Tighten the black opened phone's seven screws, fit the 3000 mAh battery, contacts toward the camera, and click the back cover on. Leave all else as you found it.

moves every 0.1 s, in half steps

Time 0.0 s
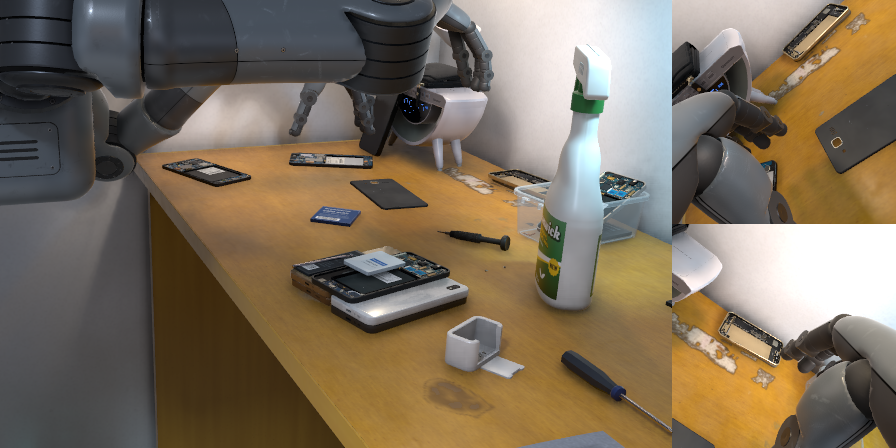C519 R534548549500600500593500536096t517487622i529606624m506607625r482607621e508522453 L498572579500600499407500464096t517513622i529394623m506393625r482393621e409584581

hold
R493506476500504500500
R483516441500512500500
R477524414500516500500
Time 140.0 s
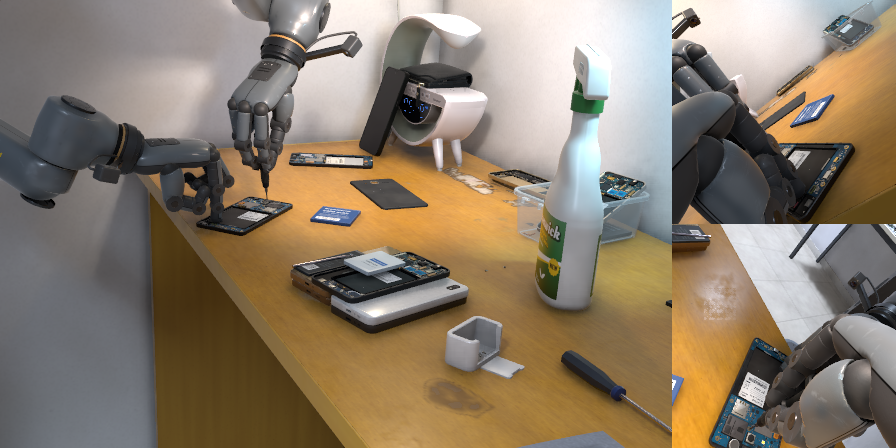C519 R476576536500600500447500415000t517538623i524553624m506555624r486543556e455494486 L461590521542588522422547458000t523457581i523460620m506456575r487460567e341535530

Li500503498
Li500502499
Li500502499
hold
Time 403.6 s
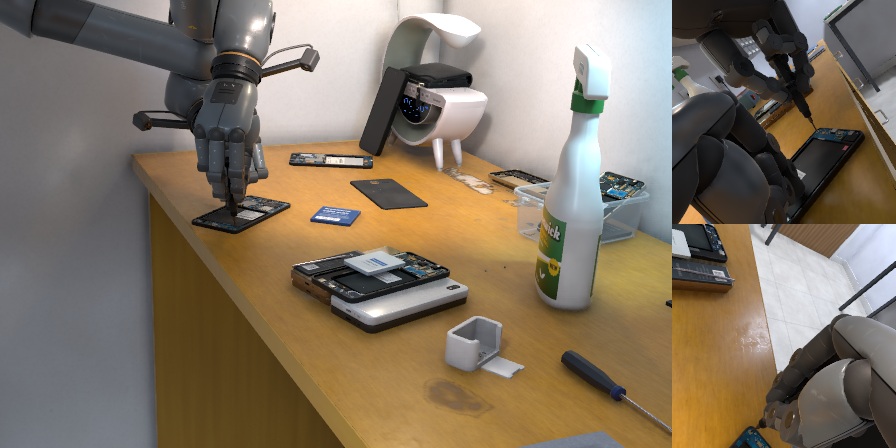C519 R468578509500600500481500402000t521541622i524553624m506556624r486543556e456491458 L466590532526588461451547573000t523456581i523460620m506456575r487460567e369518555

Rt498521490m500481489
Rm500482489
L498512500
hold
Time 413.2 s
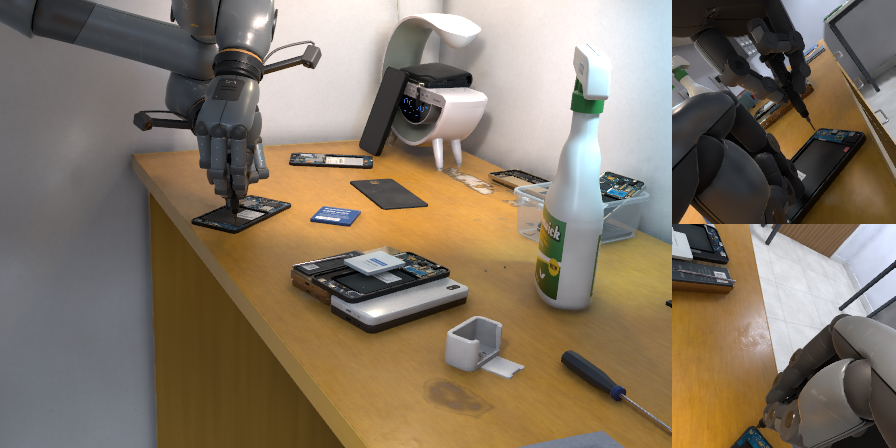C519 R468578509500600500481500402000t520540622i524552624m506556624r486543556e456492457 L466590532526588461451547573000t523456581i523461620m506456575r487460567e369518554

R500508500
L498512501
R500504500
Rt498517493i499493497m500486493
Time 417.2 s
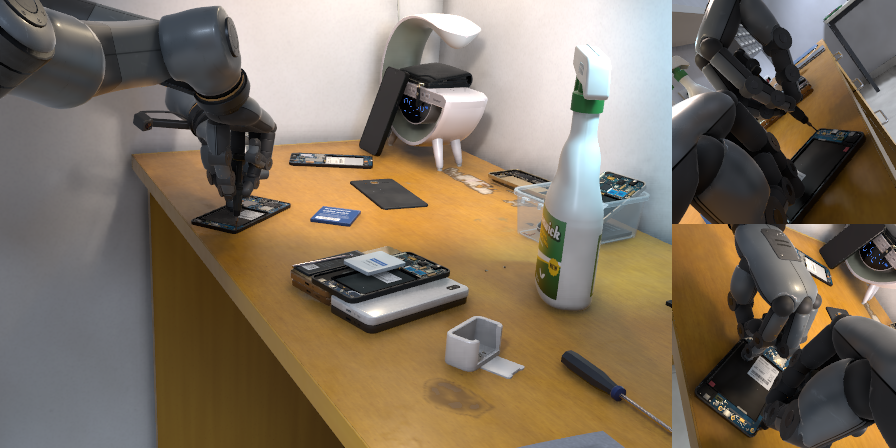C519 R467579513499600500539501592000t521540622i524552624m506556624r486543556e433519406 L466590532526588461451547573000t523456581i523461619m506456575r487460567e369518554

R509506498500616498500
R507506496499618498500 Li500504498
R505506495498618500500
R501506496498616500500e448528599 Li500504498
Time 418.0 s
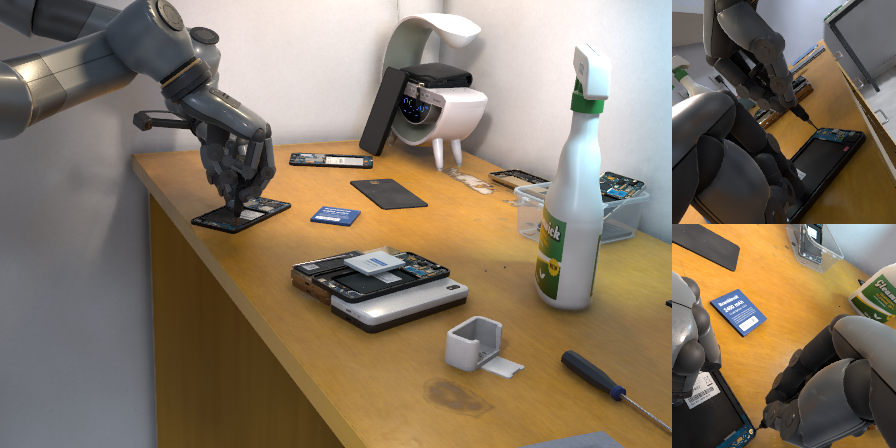C519 R469579511500600501600500495000t520540622i524552623m506556624r486543556e409535430 L466590532526588461451547573000t523456581i523461620m506456575r487460567e369518554

L498514500
hold
L498512501
hold
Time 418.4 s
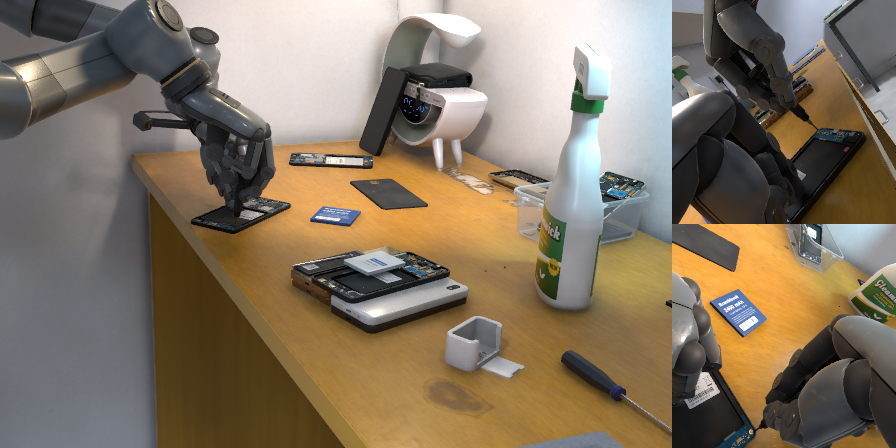C519 R469579511500600501600500495000t520540622i524552623m506556624r486543556e409535430 L466590532526588461451547573000t523456581i523461620m506456575r487460567e369518554

hold
hold
Li500503499
hold
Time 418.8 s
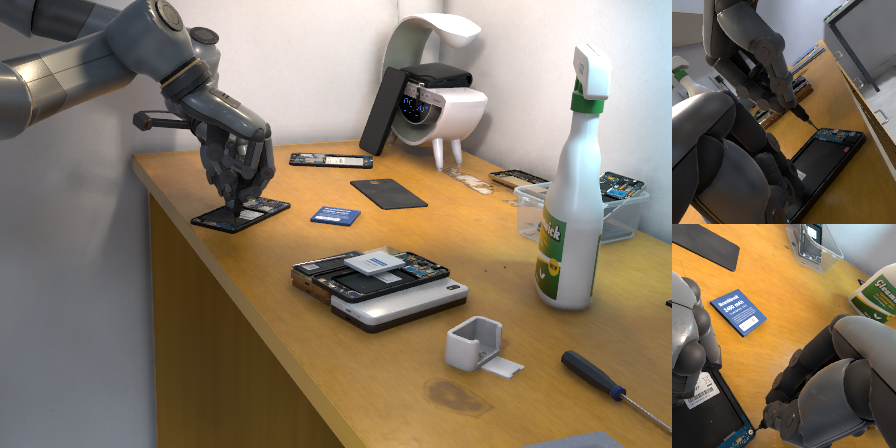C519 R469579511500600501600500495000t520540622i524552623m506556624r486543556e409535430 L466590532526588461451547573000t523456581i523461620m506456575r487460567e369518554

Li500503498
R500504500
R500496500 Li500503498
R502486500
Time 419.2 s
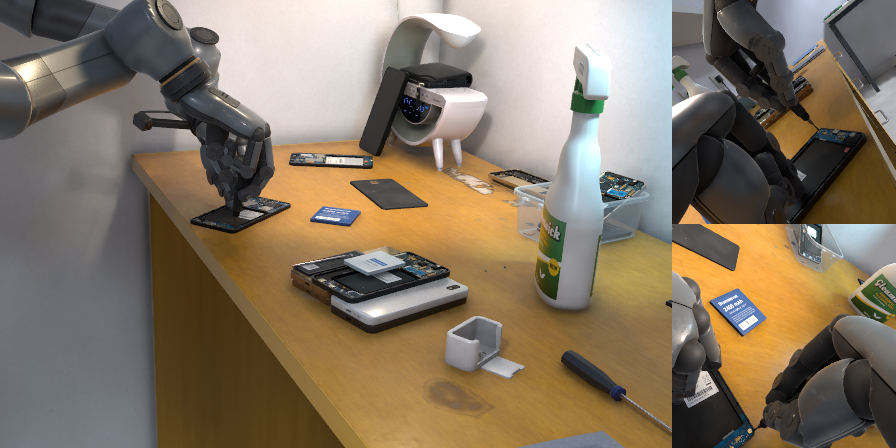C519 R469578511500600500600500495000t520540622i524552623m506556624r486543556e408535430 L466590532526588461451547573000t523456581i523461619m506456575r487460567e369518554

R501484502498480500500t498517493i499493497m500487493 Li500503499
R501490504498456500500t498514494i500494497m500488494
R501498504500424500500e538484429
R499500504500398500500t498516493m500487493
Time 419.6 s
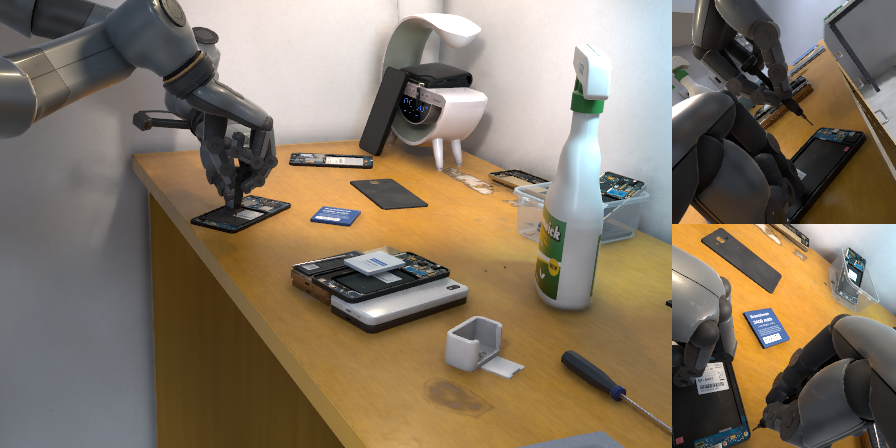C519 R469576512500600499596500526000t520540622i524552623m506556624r486543556e413534422 L466590532526588461451547573000t523456581i523461620m506456575r487460567e369518555

R497498503500386500500t499519492m500486493e577450409
R497498505502384500500t499521491i499492497m500484492
R497498503502386500500t499522489i499491496m500484491
R496498501500390502500t499522490 Li500503498
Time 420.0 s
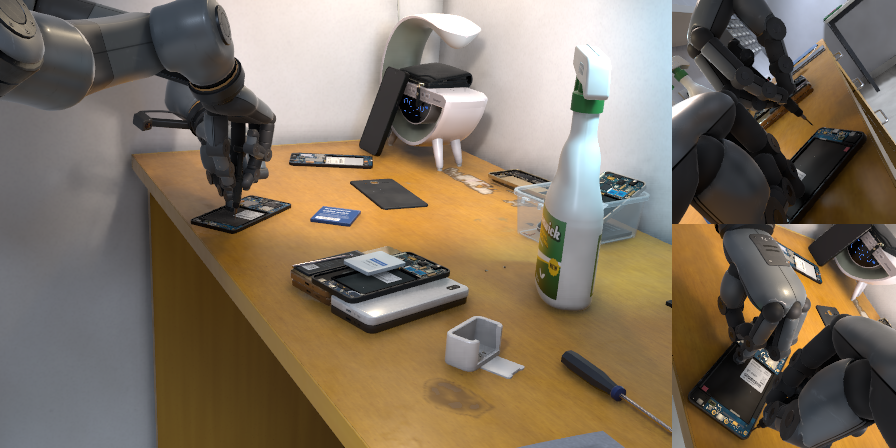C519 R467576513501600499535500594000t521541622i524552623m506556624r486543556e431521406 L466590532526588461451547573000t523456581i523461620m506456575r487460567e369518554

R500496500501420502500t499521490i499490495m500484491
R504498499501464502500 Li500502499
Li500502499
Rt499518493i499492497m500486493
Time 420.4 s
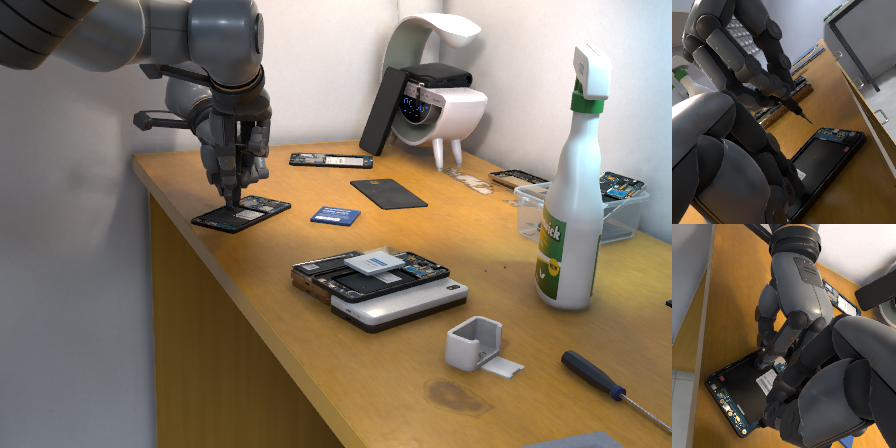C519 R467576512500600500510500600000t521541622i524552623m506556624r486543556e442511405 L466590532526588461451547573000t523456581i523461620m506456575r487460567e369518555

R501500502t498514495i500494498m500488494
hold
Rt498515494i500495498m500487493
hold
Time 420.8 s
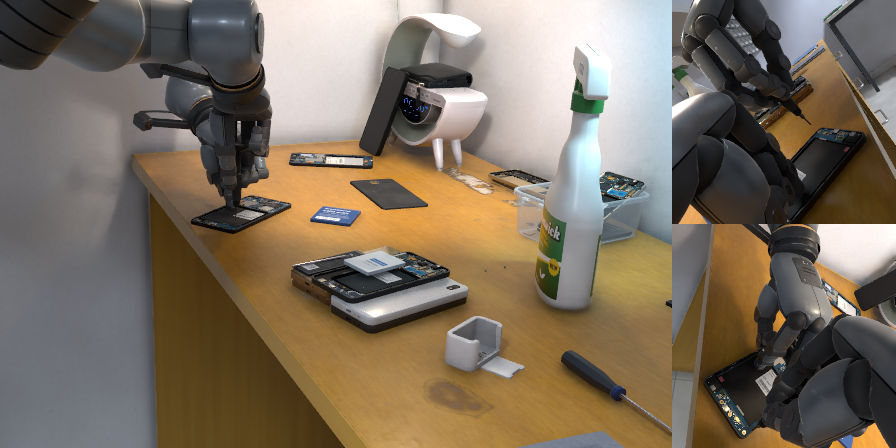C519 R467575512500600500510500599000t520540622i524552624m506556625r486543556e442511405 L466590532526588461451547573000t523456581i523461620m506456575r487460567e369518554

hold
hold
hold
hold
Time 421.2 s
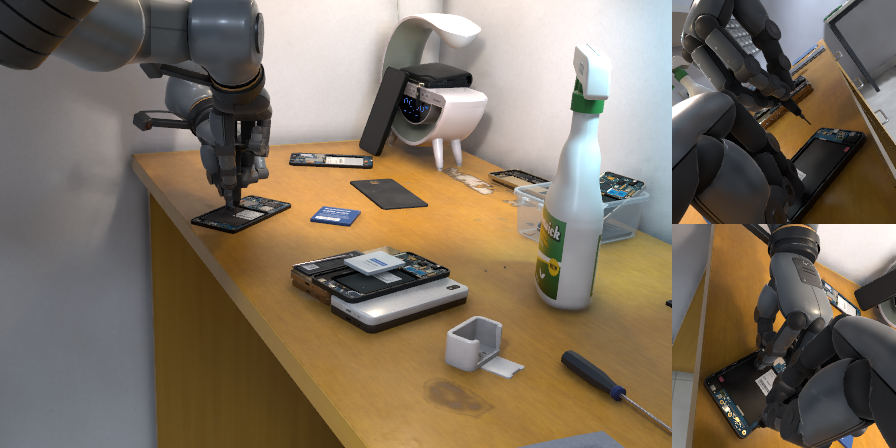C519 R467575513500600500510500599000t520540622i524552624m506556625r486543556e442511405 L466590532526588461451547573000t523456581i523461620m506456575r487460567e369518554

hold
R498502500500458500500
R497502497500418500500e561442529 Li500503499
R503500497500402498500t498516493i500494498
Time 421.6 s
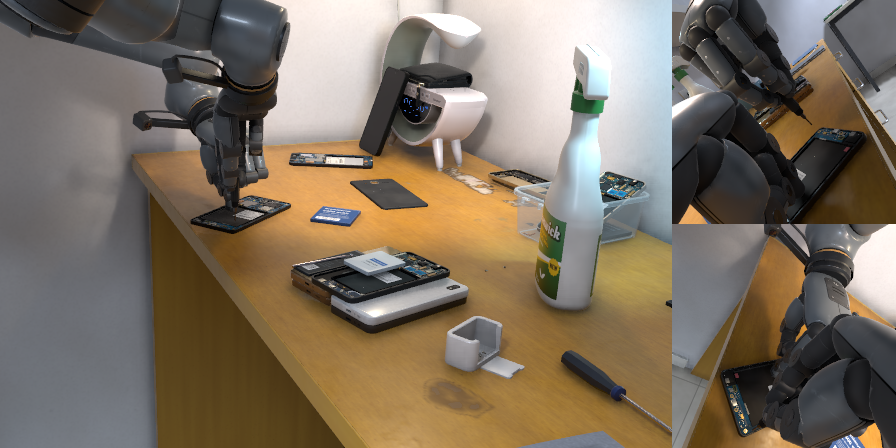C519 R467576512500600500473500596000t520540622i524552624m506556625r486543556e448505407 L466590532526588461451547573000t523456581i523461620m506456575r487460567e369518554

R501500496500396500500t499519491i499493497m500485492
R500498498500390500500t499522489i499491496m500484491 L498514500
R499498496498384501500 Li500503498
R501500496498404501500t499521490i499490495 L499512498i500503498
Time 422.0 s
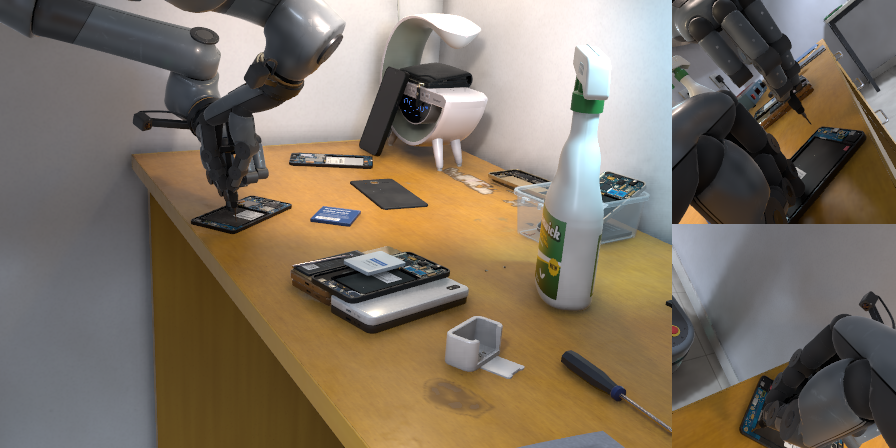C519 R466576511501600500412501548000t521541622i524552624m506556625r486543556e456500424 L466590532526588461451547573000t523456581i523460620m506456575r487460567e369518554

R502498500500448502500 Li500502499
L498512500i500502499
Rt499519491i499491496m500485492
Rt498514495i500494498m500488494
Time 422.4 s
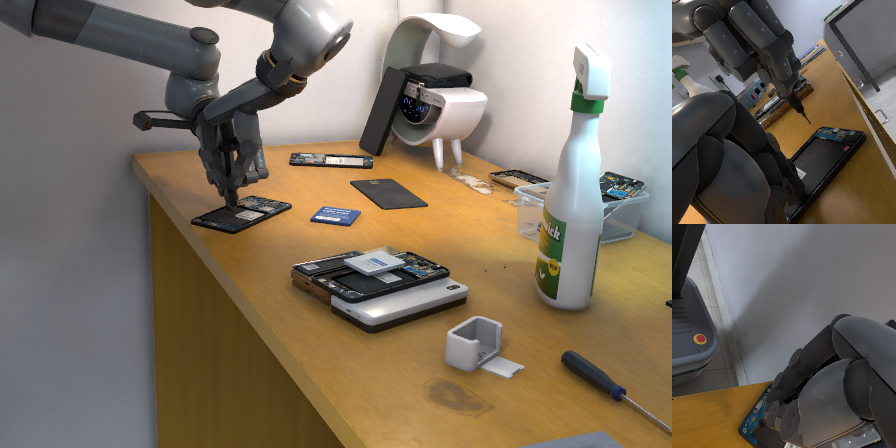C519 R466575511500600501406500535000t521540622i524552623m506556625r486543556e457500430 L466590532526588461450547573000t523456581i523460620m506456575r487460567e369518554

R502502500
Rt498514494i500495498m500487493
Rt498515494
hold
